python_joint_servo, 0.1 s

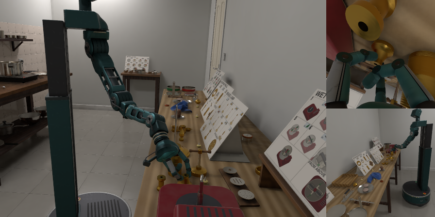R joints 66 40 50 -26 -39 -107, 357 -606 36, 45 -33 -83, 44 89 -11, 25, tips 0 -15 144, -19 -11 99, -22 13 158. Torso joints 654. Base. Camera 29 -1378 535, 29 92 -26, 96 -29 4
arm.servo_j([1.159, 0.704, 0.876, -0.446, -0.686, -1.864])
arm.gripper.move(0.025)
arm.move_thumb(0.000, -0.015, 0.144)
arm.move_index(-0.019, -0.011, 0.099)
arm.move_middle(-0.022, 0.013, 0.158)
torso.move(0.654)
base.move(0.000, 0.000, 0.000)

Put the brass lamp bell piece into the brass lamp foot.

arm.servo_j([1.158, 0.706, 0.870, -0.448, -0.684, -1.861])
arm.gripper.move(0.010)
arm.move_thumb(0.000, -0.011, 0.140)
arm.move_index(-0.019, -0.010, 0.099)
arm.move_middle(-0.009, 0.005, 0.153)
